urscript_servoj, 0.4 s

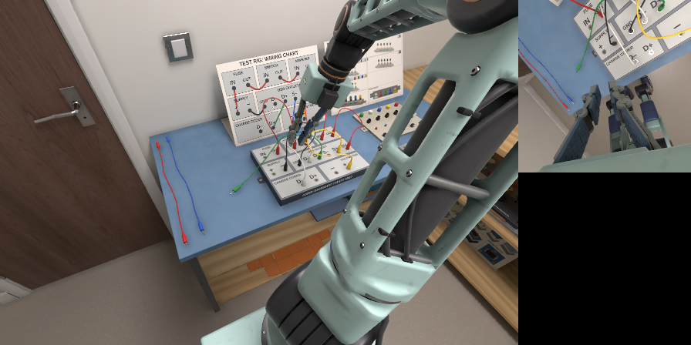R joints 77 21 48 105 1 62 -10, 420 -200 245, 12 25 -96, -34 -90 -28, 18. Torso joints 370. Base. Camera -9 103 684, 61 -27 -75, -41 -91 0
servoj([1.3411, 0.3692, 0.8454, 1.8371, 0.0116, 1.0735, -0.1727])
rq_move(223)
set_torso([0.370])
set_base([0.000, 0.000, 0.0000])

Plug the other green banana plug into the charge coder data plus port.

servoj([0.9389, 0.6579, 0.6996, 1.5991, -0.0426, 1.3530, 0.3475])
